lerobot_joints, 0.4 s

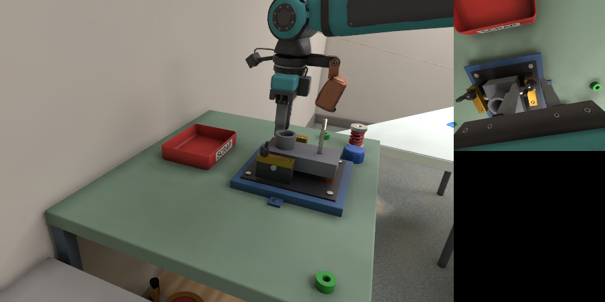R joints -1 13 86 0 80 162, 794 7 933, 0 0 -100, 32 -95 0, 44. Camera 467 611 1190, 56 -71 -43, -77 -63 4
{"j1.pos": -0.6, "j2.pos": 13.3, "j3.pos": 86.4, "j4.pos": -0.1, "j5.pos": 79.8, "j6.pos": 161.9, "grip.pos": 40}

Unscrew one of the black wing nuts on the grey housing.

{"j1.pos": -0.5, "j2.pos": 13.3, "j3.pos": 86.4, "j4.pos": -0.2, "j5.pos": 79.8, "j6.pos": 167.8, "grip.pos": 6}
